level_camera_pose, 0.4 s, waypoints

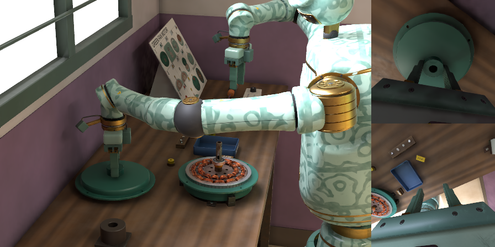R 171 610 1882, 0 100 -1, 46 0 89, 49. L -184 744 1528, 1 100 -1, -5 1 100, 47. Base. Camera 801, 0 37 93, 100 -1 0
R543653721500600499546500589049 L454686632501600499495501600047 B500500500

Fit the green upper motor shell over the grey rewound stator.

R543653721500600500546500589049 L481660645500600499509501600035
